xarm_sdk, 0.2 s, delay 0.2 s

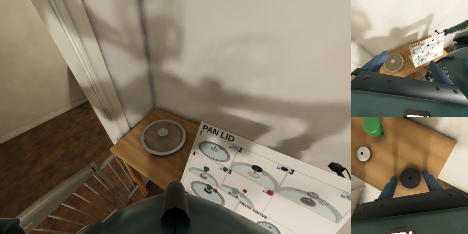R 289 -526 875, 46 6 -89, 13 -99 0, 69. L 245 148 1446, 47 -67 -58, -88 -42 -23, 110. Base. Head 0 42. Camera 113 0 1431, 74 0 -67, 0 -100 0
right.set_servo_cartesian([289.1, -526.1, 875.4, 179.8, -27.6, 7.5])
right.set_gripper_position(531)
left.set_servo_cartesian([244.9, 147.7, 1446.0, -158.5, -51.7, -81.6])
left.set_gripper_position(850)
base.move(0.0, 0.0, 0.0)
head.move(-0.1, 42.1)

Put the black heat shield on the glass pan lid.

right.set_servo_cartesian([289.1, -527.0, 875.5, 179.6, -27.6, 7.5])
right.set_gripper_position(485)
left.set_servo_cartesian([244.9, 147.6, 1446.2, -158.5, -51.7, -81.6])
base.move(-0.1, 0.1, 0.0)
